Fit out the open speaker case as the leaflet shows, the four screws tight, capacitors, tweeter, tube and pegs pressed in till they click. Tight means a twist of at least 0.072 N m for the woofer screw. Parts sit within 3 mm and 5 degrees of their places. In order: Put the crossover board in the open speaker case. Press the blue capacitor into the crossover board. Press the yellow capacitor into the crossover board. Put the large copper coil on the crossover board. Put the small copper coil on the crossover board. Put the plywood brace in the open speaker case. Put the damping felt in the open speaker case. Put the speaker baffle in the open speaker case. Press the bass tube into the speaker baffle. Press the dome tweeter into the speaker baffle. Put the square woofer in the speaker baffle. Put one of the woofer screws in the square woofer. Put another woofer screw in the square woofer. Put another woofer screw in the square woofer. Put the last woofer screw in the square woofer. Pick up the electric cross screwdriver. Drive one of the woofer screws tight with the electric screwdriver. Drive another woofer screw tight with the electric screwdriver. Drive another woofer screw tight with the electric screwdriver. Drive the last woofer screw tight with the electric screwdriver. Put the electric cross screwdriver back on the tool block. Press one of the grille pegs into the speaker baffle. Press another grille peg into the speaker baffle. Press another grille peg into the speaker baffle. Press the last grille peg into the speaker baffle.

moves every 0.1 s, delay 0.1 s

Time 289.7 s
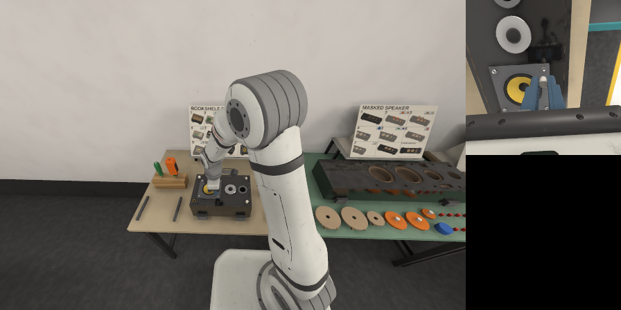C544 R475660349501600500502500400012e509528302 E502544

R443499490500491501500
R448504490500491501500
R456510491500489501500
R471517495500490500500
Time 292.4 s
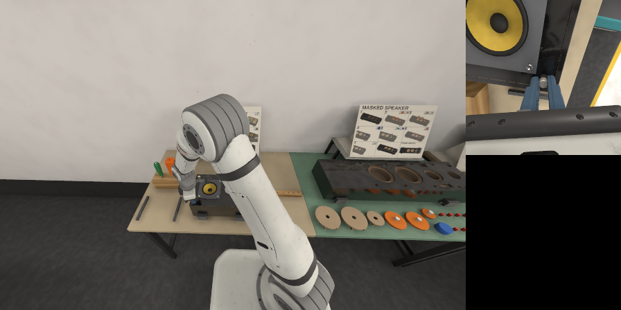C544 R453672346500600500522500402012e492538307 E502544

R500497500
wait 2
R500500500
R500502500
hold
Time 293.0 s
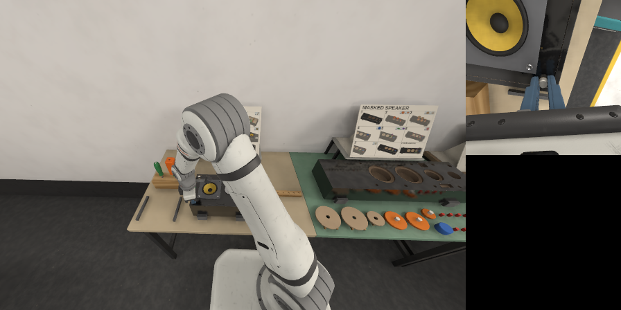C544 R453672345500600500522500402012e493538307 E502544

hold
R500501500
R500500500500500500514
hold
hold
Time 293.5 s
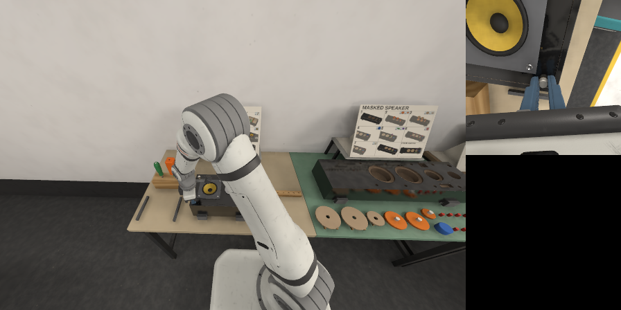C544 R453672345500600500522500402022e493538307 E502544

hold
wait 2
R500489500500500500540
R500477500500500500540
R500462500500500500540
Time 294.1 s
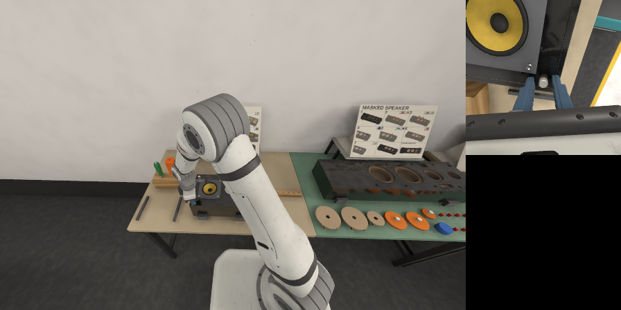C544 R453669345500600500522500402027e495536305 E502544

R501453499500500500539
R500446500
R501446500
R500456500
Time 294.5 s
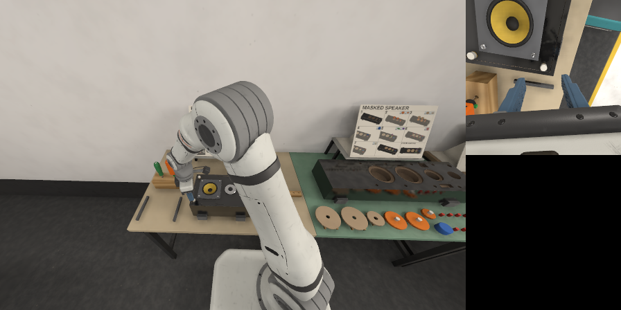C544 R453650345500600500522500402063e503527296 E502544

R500469500
R500484499
R500494500
hold
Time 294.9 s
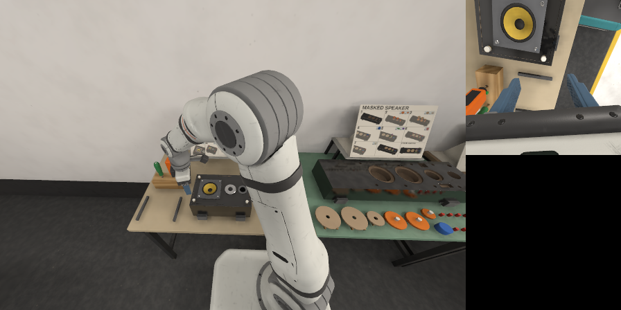C544 R453639345500600500522500402070e507525293 E502544

hold
hold
hold
hold
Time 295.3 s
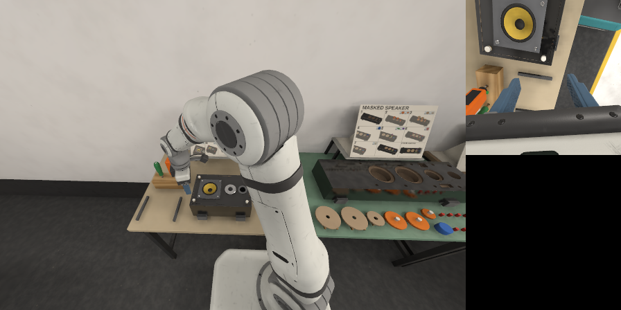C544 R453639345500600500522500402070e507525293 E502544

hold
hold
hold
hold
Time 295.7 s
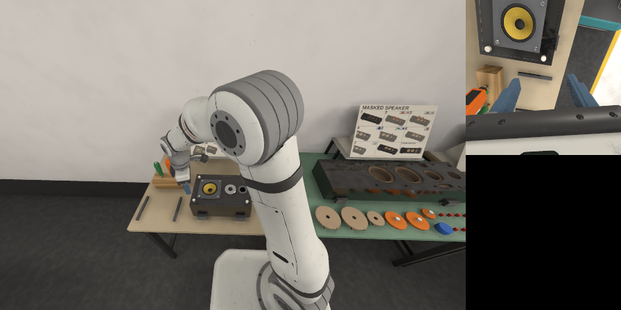C544 R453639345500600500522500402070e507525293 E502544

hold
hold
hold
hold
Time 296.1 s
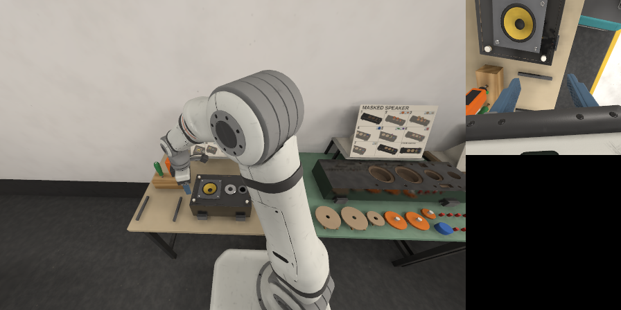C544 R453639345500600500522500402070e507525293 E502544

done
